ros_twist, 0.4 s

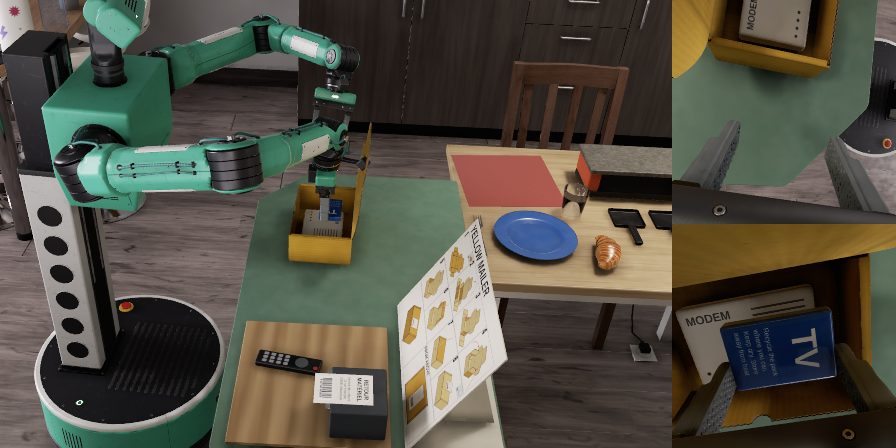R 589 -41 120, 0 0 -100, 4 -100 0, 79. L 565 215 183, -11 -41 -91, -99 -1 12, 70. Base. Camera 731 -1632 1208, -6 81 -58, 99 10 4

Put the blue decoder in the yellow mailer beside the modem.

right_twist: {linear: {x: 0.001, y: 0.000, z: -0.020}, angular: {x: 0.00, y: 0.00, z: 0.00}}
right_gripper: {position: 0.073}
left_twist: {linear: {x: 0.000, y: 0.000, z: 0.000}, angular: {x: 0.00, y: 0.00, z: 0.00}}
left_gripper: {position: 0.070}
cmd_vel: {linear: {x: 0.000, y: 0.000}, angular: {z: 0.000}}
